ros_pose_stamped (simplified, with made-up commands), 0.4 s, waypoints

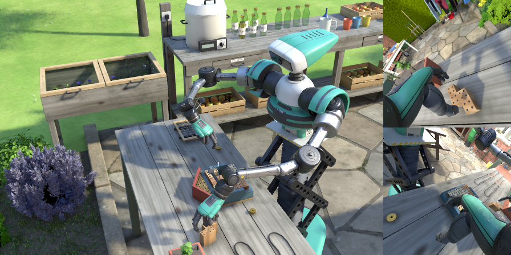R 410 -197 145, -11 -11 -99, -26 96 -8, 73, tips 15 3 124, 24 90 125, 7 92 125, -10 40 66, -21 40 59. L 718 208 97, 0 0 -100, -100 3 0, 74, tips 15 -2 124, 24 -91 125, 6 -92 125, -10 -40 66, -21 -39 60. Base. Camera 1414 1174 1263, -48 -71 -52, -82 57 -4
right_pose: {position: {x: 0.4097, y: -0.1970, z: 0.1452}, orientation: {x: 0.128, y: -0.988, z: 0.048, w: 0.064}}
right_gripper: {position: 0.0734}
right_thumb: {thumb_x: 0.0148, thumb_y: 0.0026, thumb_z: 0.1243}
right_index: {index_x: 0.0238, index_y: 0.0905, index_z: 0.1253}
right_middle: {middle_x: 0.0068, middle_y: 0.0916, middle_z: 0.1252}
right_ring: {ring_x: -0.0100, ring_y: 0.0405, ring_z: 0.0659}
right_little: {little_x: -0.0215, little_y: 0.0395, little_z: 0.0593}
left_pose: {position: {x: 0.7176, y: 0.2083, z: 0.0971}, orientation: {x: 0.698, y: -0.717, z: 0.000, w: 0.002}}
left_gripper: {position: 0.0743}
left_thumb: {thumb_x: 0.0153, thumb_y: -0.0022, thumb_z: 0.1243}
left_index: {index_x: 0.0239, index_y: -0.0914, index_z: 0.1254}
left_middle: {middle_x: 0.0065, middle_y: -0.0915, middle_z: 0.1255}
left_ring: {ring_x: -0.0098, ring_y: -0.0402, ring_z: 0.0662}
left_little: {little_x: -0.0215, little_y: -0.0389, little_z: 0.0596}
base: {forward: 0.0000, left: 0.0000, turn_left: 0.000}

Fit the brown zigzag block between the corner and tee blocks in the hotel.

right_pose: {position: {x: 0.3829, y: -0.2474, z: 0.1465}, orientation: {x: -0.061, y: -0.981, z: 0.008, w: 0.186}}
right_gripper: {position: 0.0735}
right_thumb: {thumb_x: 0.0152, thumb_y: 0.0025, thumb_z: 0.1243}
right_index: {index_x: 0.0238, index_y: 0.0910, index_z: 0.1253}
right_middle: {middle_x: 0.0068, middle_y: 0.0922, middle_z: 0.1252}
right_ring: {ring_x: -0.0100, ring_y: 0.0405, ring_z: 0.0660}
right_little: {little_x: -0.0212, little_y: 0.0395, little_z: 0.0590}
left_pose: {position: {x: 0.7175, y: 0.2085, z: 0.0956}, orientation: {x: 0.698, y: -0.716, z: 0.001, w: 0.002}}
left_gripper: {position: 0.0737}
left_thumb: {thumb_x: 0.0155, thumb_y: -0.0024, thumb_z: 0.1243}
left_index: {index_x: 0.0239, index_y: -0.0916, index_z: 0.1254}
left_middle: {middle_x: 0.0065, middle_y: -0.0917, middle_z: 0.1255}
left_ring: {ring_x: -0.0098, ring_y: -0.0399, ring_z: 0.0656}
left_little: {little_x: -0.0213, little_y: -0.0388, little_z: 0.0596}
base: {forward: 0.0000, left: 0.0001, turn_left: 0.000}
